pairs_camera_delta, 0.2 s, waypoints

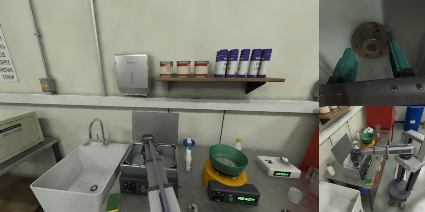R -84 407 891, 0 96 28, -12 28 -95, 56. Base. Camera 790, 0 -96 -28

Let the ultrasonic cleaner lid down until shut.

position x=+0 y=-42 z=-12 | base forward=+0 left=+0 turn_left=+0.0
